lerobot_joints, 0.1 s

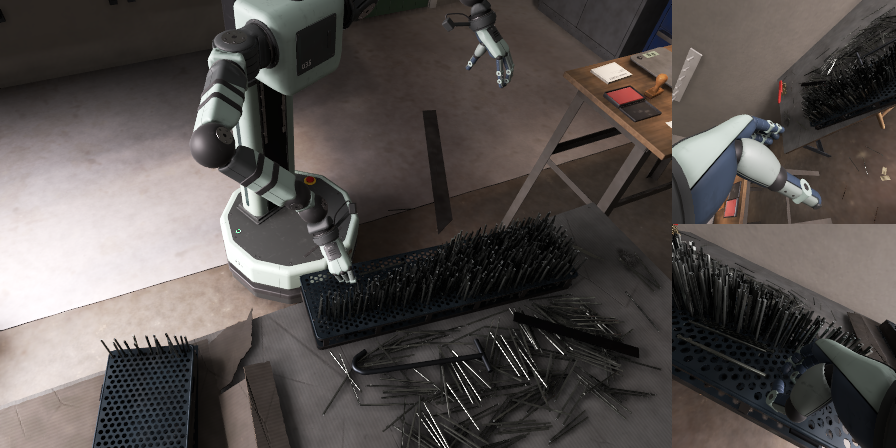R joints 90 54 47 105 15 42 -14, 526 -269 69, 24 35 -90, 81 -58 -1, 4, tips 15 27 90, 15 52 91, 5 36 62, -8 34 56. L joints 152 41 48 113 60 -8 -23, 504 221 409, 0 0 -100, -100 0 0, 81, tips 13 10 103, 18 -89 104, 3 -89 105, -11 -90 102. Torso joints 620. Base. Camera 986 -886 1161, -42 49 -76, 73 68 4
{"right_j1.pos": 90.2, "right_j2.pos": 54.0, "right_j3.pos": 47.5, "right_j4.pos": 105.0, "right_j5.pos": 14.9, "right_j6.pos": 41.9, "right_j7.pos": -14.1, "right_grip.pos": 5, "right_thumb_x.pos": 14.8, "right_thumb_y.pos": 27.2, "right_thumb_z.pos": 90.0, "right_index_x.pos": 15.1, "right_index_y.pos": 51.6, "right_index_z.pos": 91.3, "right_middle_x.pos": 5.2, "right_middle_y.pos": 36.5, "right_middle_z.pos": 62.4, "right_ring_x.pos": -8.4, "right_ring_y.pos": 34.0, "right_ring_z.pos": 55.5, "left_j1.pos": 152.2, "left_j2.pos": 40.8, "left_j3.pos": 47.7, "left_j4.pos": 112.9, "left_j5.pos": 59.9, "left_j6.pos": -8.0, "left_j7.pos": -22.8, "left_grip.pos": 100, "left_thumb_x.pos": 12.6, "left_thumb_y.pos": 10.3, "left_thumb_z.pos": 103.3, "left_index_x.pos": 17.7, "left_index_y.pos": -89.0, "left_index_z.pos": 104.3, "left_middle_x.pos": 3.4, "left_middle_y.pos": -89.5, "left_middle_z.pos": 105.3, "left_ring_x.pos": -10.6, "left_ring_y.pos": -90.1, "left_ring_z.pos": 102.1, "t1.pos": 620.2, "forward.pos": 0.0, "left.pos": 0.0, "turn_left.pos": 0.0}

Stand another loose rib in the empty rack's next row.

{"right_j1.pos": 90.0, "right_j2.pos": 53.2, "right_j3.pos": 47.3, "right_j4.pos": 104.1, "right_j5.pos": 14.3, "right_j6.pos": 41.0, "right_j7.pos": -14.8, "right_grip.pos": 5, "right_thumb_x.pos": 14.7, "right_thumb_y.pos": 26.6, "right_thumb_z.pos": 90.2, "right_index_x.pos": 15.0, "right_index_y.pos": 52.0, "right_index_z.pos": 91.5, "right_middle_x.pos": 5.1, "right_middle_y.pos": 37.2, "right_middle_z.pos": 62.3, "right_ring_x.pos": -8.4, "right_ring_y.pos": 34.3, "right_ring_z.pos": 55.5, "left_j1.pos": 152.2, "left_j2.pos": 40.8, "left_j3.pos": 47.7, "left_j4.pos": 112.9, "left_j5.pos": 59.9, "left_j6.pos": -8.0, "left_j7.pos": -22.8, "left_grip.pos": 100, "left_thumb_x.pos": 12.6, "left_thumb_y.pos": 10.3, "left_thumb_z.pos": 103.3, "left_index_x.pos": 17.7, "left_index_y.pos": -89.0, "left_index_z.pos": 104.3, "left_middle_x.pos": 3.4, "left_middle_y.pos": -89.5, "left_middle_z.pos": 105.3, "left_ring_x.pos": -10.6, "left_ring_y.pos": -90.1, "left_ring_z.pos": 102.1, "t1.pos": 620.2, "forward.pos": -0.1, "left.pos": 0.0, "turn_left.pos": 0.0}
